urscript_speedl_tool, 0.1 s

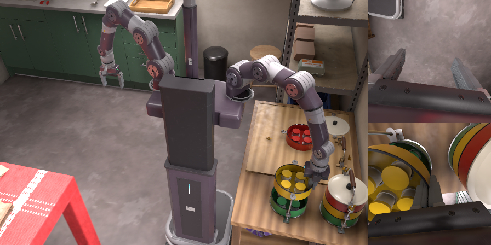R 486 1239 950, -1 100 0, 97 1 -25, 6. L -452 1129 1605, 0 100 0, -96 0 27, 94. Base. Camera 1396, -3 67 75, 100 5 0

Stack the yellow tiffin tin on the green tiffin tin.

speedl(in_tool([-0.004, 0.001, 0.027, 0.00, 0.00, 0.00]), a=5) # right
rq_move(255) # right
speedl(in_tool([0.000, 0.000, 0.000, 0.00, 0.00, 0.00]), a=5) # left
rq_move(0) # left
set_base([0.000, 0.000, 0.00])
